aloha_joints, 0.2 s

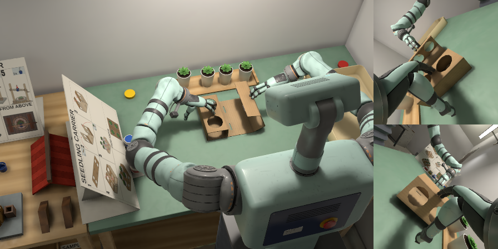R joints 46 41 -33 74 129 -84 -47, 519 -141 92, 0 31 -95, 2 95 31, 81, tips 13 -17 100, 18 95 100, 3 97 102. L joints 52 37 -43 72 119 -80 -43, 524 111 56, 0 -11 -99, 2 99 -11, 81, tips 13 14 102, 18 -92 103, 4 -93 103. Torso joints 269. Base. Camera -426 414 1363, 57 -15 -81, -24 -97 1
[0.916, 0.643, -0.756, 1.248, 2.070, -1.403, -0.750, 1.00, 0.013, 0.014, 0.102, 0.018, -0.092, 0.103, 0.004, -0.093, 0.103, 0.807, 0.709, -0.573, 1.300, 2.251, -1.459, -0.816, 1.00, 0.013, -0.017, 0.100, 0.018, 0.095, 0.100, 0.003, 0.097, 0.102, 0.269, 0.000, 0.000, 0.000]

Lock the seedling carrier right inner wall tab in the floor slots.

[0.923, 0.636, -0.771, 1.239, 2.052, -1.404, -0.738, 1.00, 0.013, 0.014, 0.101, 0.018, -0.092, 0.103, 0.004, -0.091, 0.105, 0.754, 0.615, -0.518, 1.207, 2.303, -1.437, -0.956, 1.00, 0.013, -0.017, 0.100, 0.018, 0.094, 0.101, 0.003, 0.097, 0.102, 0.269, 0.000, 0.000, 0.000]
